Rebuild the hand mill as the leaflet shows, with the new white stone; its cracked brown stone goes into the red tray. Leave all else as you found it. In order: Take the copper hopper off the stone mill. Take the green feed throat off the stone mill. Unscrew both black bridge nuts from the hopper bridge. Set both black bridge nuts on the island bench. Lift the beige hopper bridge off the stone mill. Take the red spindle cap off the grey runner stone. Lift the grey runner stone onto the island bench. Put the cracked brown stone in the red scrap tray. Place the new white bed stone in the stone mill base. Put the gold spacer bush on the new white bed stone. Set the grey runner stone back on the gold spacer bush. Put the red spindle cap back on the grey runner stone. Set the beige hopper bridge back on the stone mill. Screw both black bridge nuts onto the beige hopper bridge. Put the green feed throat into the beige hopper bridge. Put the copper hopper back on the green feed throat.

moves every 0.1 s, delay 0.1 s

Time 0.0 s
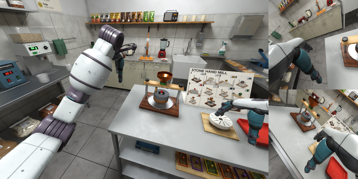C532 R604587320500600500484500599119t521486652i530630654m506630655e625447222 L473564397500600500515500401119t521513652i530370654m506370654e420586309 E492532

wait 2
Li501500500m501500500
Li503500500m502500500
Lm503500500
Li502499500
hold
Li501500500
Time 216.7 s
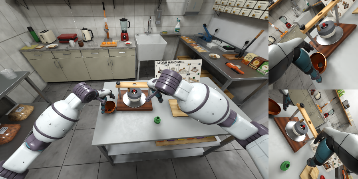C545 R532615355534593517463496593048t521510653i521604655m509554593e624607286 L448643362500600500470500405119t522512652i534373655m509372655e370628255 E501544

R495537473506495484500t500501500i500499500e496509494
R494540478506495484500t500510500i501492500m500500498e495510495
R495543481506496484500t500501500i500499500m499500500e492513494
R495545483505496485500t500501500i500501500e491515492
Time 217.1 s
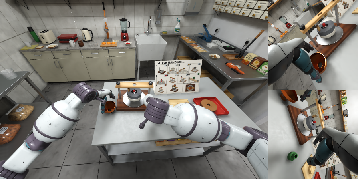C545 R530630344553580528456497590042t522515653i522600655m509554593e623611283 L448643362500600500470500405119t522512652i534373655m509372655e370628255 E501544

R496546486504497488500i499503500m500500501e493514491
R498545490503498491500
R502536496502498495500
R506526502
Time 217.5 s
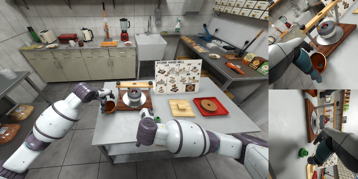C545 R529649338566567536452500588041t521516653i521600655m508554593e619618279 L448643362500600500470500405119t522512652i534373655m509372655e370628255 E501544

R508519504
R507515504
R505509502
hold
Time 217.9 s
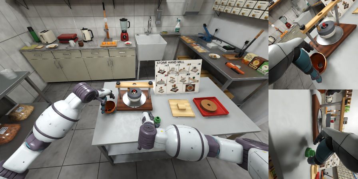C545 R532659339566565537452500587041t521516653i521600655m509554593e621619275 L448643362500600500470500405119t522512652i534373655m509372655e370628255 E501544

hold
hold
hold
R505507503
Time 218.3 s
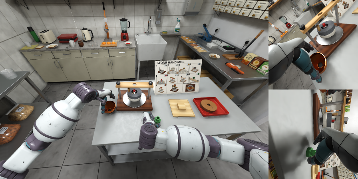C545 R533659339566566537451500587041t521516653i521600655m509554593e622619275 L448644362500600500470500405119t522512652i534373655m509372655e370628255 E501544

R510514506e508495497
R512515507
R510510506
R506506503
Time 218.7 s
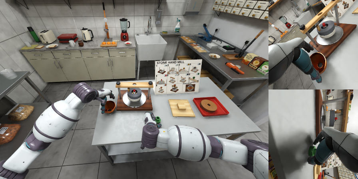C545 R536664342566565537452500587041t521516653i521600655m509554593e624617273 L448643362500600500470500405119t522512652i534373655m509372655e370628255 E501544

hold
Ri501500500
R501502500
Rt501502500i501498500
Rt501506500i501495500
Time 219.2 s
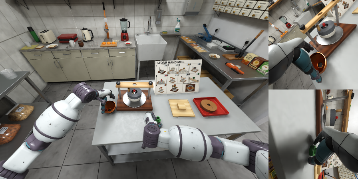C545 R537665342566565537451500587041t520516653i521601655m509554593e625617273 L448644362500600500470500405119t522512652i534373655m509372655e370628255 E501544

Rt501509500i501491500
Rt501512500i501488500
Rt501511500i501488500
Rt501510500i502487500
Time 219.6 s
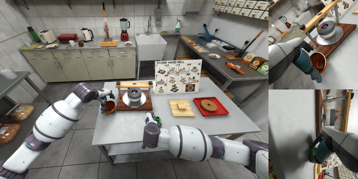C545 R537665343566565537451499587029t520526653i521595655m509554593e626616273 L448644362500600500470500405119t522512652i534373655m509372655e370628255 E501544

Rt501501499i501494499
Rt502508498i502487497m500500497
Rt502516496i503479495m500499496
Rt502519496i503479496m500500496
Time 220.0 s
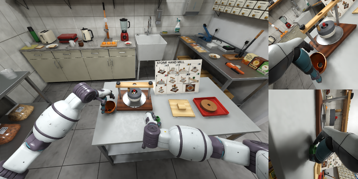C545 R538665343566565537451499587023t521529653i522591654m509554591e626616273 L448644362500600500470500405119t522512652i534373655m509372655e370628255 E501544

Rt502519496i503479496m500500496
Rm500500496
Rm500500496
Ri503478495m500500496
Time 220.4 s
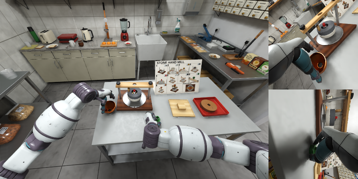C544 R538665343566565537451499587022t521530653i522591654m509554586e626617273 L448644362500600500470500405119t522512652i534373655m509372655e370628255 E501544

hold
R500501499m500500496
R500491499
R500479499498500501500
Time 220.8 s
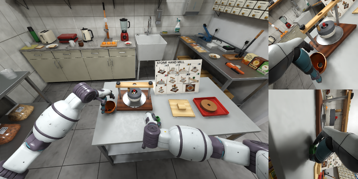C545 R538664342566565537451499587022t521529653i522590654m509554581e626616272 L448644362500600500470500405119t522512652i534373655m509372655e370628255 E501544

R501473501497500505500t502520495m500501498
R502477501494500510500e513485501
R503485501492501514500e517483497
R503493502491501516500
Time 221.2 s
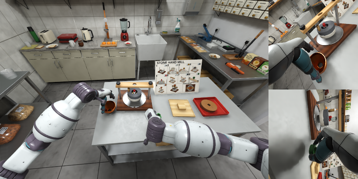C545 R538654342559574533451500587023t521529653i522590654m509555579e629612273 L448643362500600500470500405119t522512652i534373655m509372655e370627255 E501544

R504497502491500516500
R504499502491500517500
R504499502491500517500
R504499502490500517500
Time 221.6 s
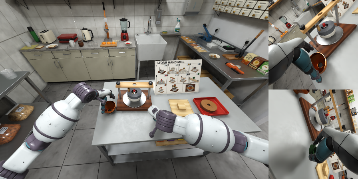C545 R538654343539589522452500587023t521529653i522590654m509555579e637606269 L448643362500600500470500405119t522512652i534373655m509372655e370628255 E501544

R504499502490500517500
R504500503491501517500
R504501502491501517500
R505501502491500517500
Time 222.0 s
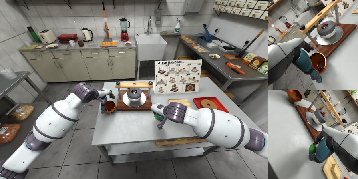C545 R539654343516598509452500588023t521529653i522590654m509555579e645599263 L448643362500600500470500405119t522512652i534373655m509372655e370628255 E501544

R505500503491500518500e516479488
R505500503491500518500
R505500502491500517500
R505502502491500517500
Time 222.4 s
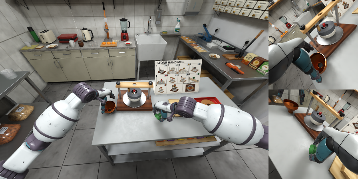C545 R539654343492600495451500587023t521529653i522590654m509555579e651591259 L448643362500600500470500405119t522512652i534373655m509372655e370628255 E501544

R504502503491501517500
R504502503490501517500
R504502502490500517500
R505502502491500517500
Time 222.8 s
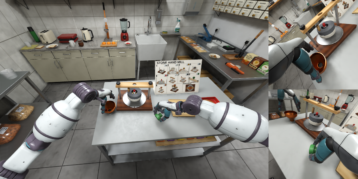C545 R540654344468593481451501587023t521529653i522590654m509555579e654587255 L448643362500600500470500405119t522512652i534373655m509372655e370628255 E501544

R504502502491501517500
R504502503491501517500
R503503502491500517500
R503503502491500517500
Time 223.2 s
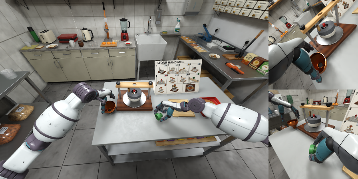C545 R541654344446579470451500587023t521529653i522590654m509555579e655587253 L448643362500600500470500405119t522512652i534373655m509372655e370628255 E501544

R503503502491501517500
R503503502491501516500
R502505501491500515500
R502507501492500514500
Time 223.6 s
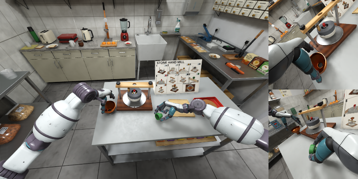C545 R541654344429559461452500588023t521529653i522590654m509555579e652595251 L448643362500600500470500405119t522512652i534373655m509372655e370628255 E501544

R500512500495500510500
R500515500497500505500
R500511500
hold
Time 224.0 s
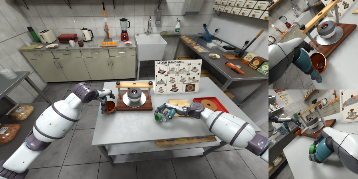C545 R542659345423547457452500588023t521529653i522590654m509555579e647603249 L448643362500600500470500405119t522512652i534373655m509372655e370628255 E501544

hold
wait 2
R500501500
R500504500
R500505500
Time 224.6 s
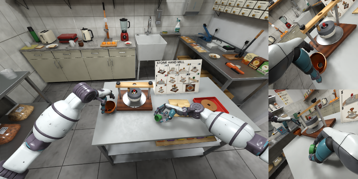C545 R541660345423547457452500588023t521529653i522590654m509555579e647604249 L448644362500600500470500405119t522512652i534373655m509372655e370628255 E501544

R500505500
R500505500
R500505499e500501502
R500505500e500500502
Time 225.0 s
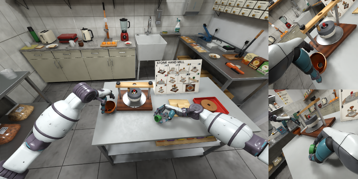C545 R541662345423547457452500588023t521529653i522590654m509555579e646605249 L448643362500600500470500405119t522512652i534373655m509372655e370628255 E501544

R500500500e499501499
hold
hold
hold
